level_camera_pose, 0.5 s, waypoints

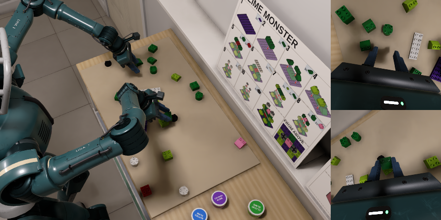R -36 1159 759, 62 78 9, 12 1 -99, 30. L -167 1175 1022, 42 91 5, 12 0 -99, 44. Base. Camera 1242, -3 83 56, 100 4 0
R491790440562578509512501401030 L458794505542591505512500401044 B500500500

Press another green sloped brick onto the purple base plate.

R455790437561579499498501400018 L458796522536591522552500415044
